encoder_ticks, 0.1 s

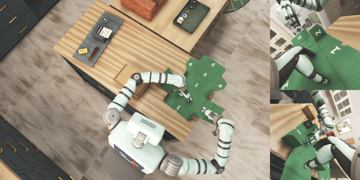R joints 48 63 -2 108 130 -102 -7, 500 -248 123, 23 9 -97, 19 97 14, 55, tips 13 5 107, 17 72 105, 4 72 106. L joints 95 30 -72 70 136 -70 -17, 528 -76 15, -16 -4 -99, 0 100 -4, 80, tips 13 7 104, 17 -85 106, 3 -86 105. Torso joints 173. Base. Camera 76 -33 1444, 20 20 -96, 60 -80 -4
2595,2768,2024,3282,3532,891,1966,55,13,5,107,17,72,105,4,72,106,3129,2385,1224,2844,3592,1253,1857,80,13,7,104,17,-85,106,3,-86,105,173,0,0,2048

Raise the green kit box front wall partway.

2550,2759,2064,3378,3465,933,1971,43,13,7,105,17,60,105,4,60,106,3121,2376,1219,2832,3591,1250,1850,65,11,2,105,17,-86,105,2,-86,106,172,0,0,2048
